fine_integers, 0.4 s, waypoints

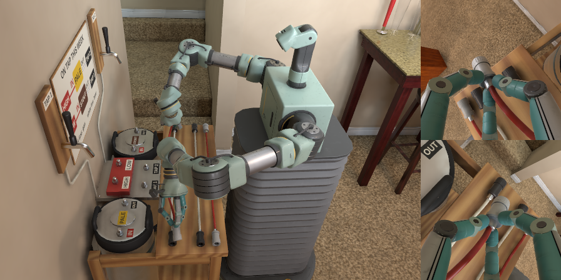R 463 -242 113, -5 -58 -81, -97 -16 17, 14, tips 0 -11 145, 18 9 145, -11 8 146. L 458 305 109, -3 58 -81, 97 -17 -15, 14, tips 0 11 146, 18 -8 146, -11 -9 146. Base. Camera 440 1029 1045, -9 -77 -63, -100 8 4
46345,-24233,11338,20221,-16186,4630,1384,0,-1129,14543,1777,907,14523,-1082,812,14572,45800,30491,10886,-20263,-16241,-4919,1375,0,1081,14578,1846,-820,14582,-1056,-860,14614,0,0,0

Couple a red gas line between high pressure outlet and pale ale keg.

50614,-18763,13635,20544,-19939,3457,74,0,300,13732,-130,-32,13500,741,-481,13355,48677,32041,12897,-20178,-20365,-3847,0,0,-505,13677,-329,244,13394,993,592,13158,84,14,-7
